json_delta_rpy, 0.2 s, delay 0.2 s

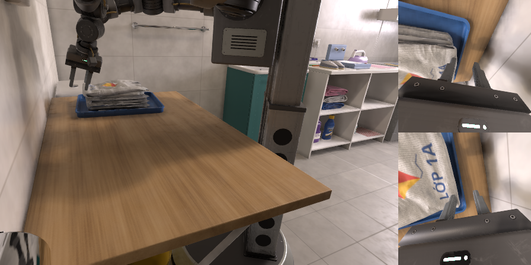R 695 -39 108, 10 36 -93, 81 51 29, 40. L 621 80 110, 37 -7 -93, 81 51 28, 40. Base. Camera 53 934 318, 13 -92 -37, -99 -15 5

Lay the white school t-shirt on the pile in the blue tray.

{"right": {"position": {"x": -3.8, "y": -1.9, "z": 21.4}}, "left": {"position": {"x": -4.1, "y": -2.8, "z": 22.1}, "rotation": {"roll": 0.5, "pitch": -0.6, "yaw": 0.0}}}
